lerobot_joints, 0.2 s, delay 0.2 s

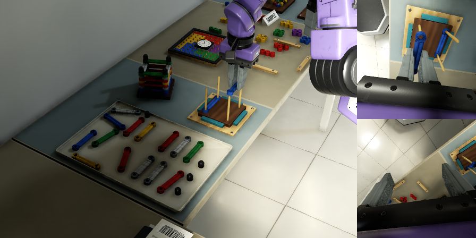R joints 151 10 56 112 -13 -73 88, 359 8 1042, 0 0 -100, 0 100 0, 94. L joints 154 -11 -3 124 32 -37 -68, 417 236 903, 0 0 -100, 87 49 0, 14. Torso joints 725. Base. Camera -453 886 1622, 69 -37 -62, -48 -88 0
{"right_j1.pos": 150.6, "right_j2.pos": 9.7, "right_j3.pos": 55.7, "right_j4.pos": 112.1, "right_j5.pos": -13.1, "right_j6.pos": -73.2, "right_j7.pos": 88.1, "right_grip.pos": 100, "left_j1.pos": 153.6, "left_j2.pos": -11.4, "left_j3.pos": -2.7, "left_j4.pos": 123.9, "left_j5.pos": 31.9, "left_j6.pos": -36.8, "left_j7.pos": -68.2, "left_grip.pos": 15, "t1.pos": 724.9, "forward.pos": 0.0, "left.pos": 0.0, "turn_left.pos": 0.0}

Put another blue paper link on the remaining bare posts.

{"right_j1.pos": 150.5, "right_j2.pos": 9.6, "right_j3.pos": 55.7, "right_j4.pos": 112.0, "right_j5.pos": -13.1, "right_j6.pos": -73.2, "right_j7.pos": 88.1, "right_grip.pos": 100, "left_j1.pos": 147.9, "left_j2.pos": -10.4, "left_j3.pos": -2.3, "left_j4.pos": 123.1, "left_j5.pos": 31.0, "left_j6.pos": -30.9, "left_j7.pos": -70.3, "left_grip.pos": 10, "t1.pos": 724.9, "forward.pos": 0.1, "left.pos": 0.0, "turn_left.pos": 0.0}
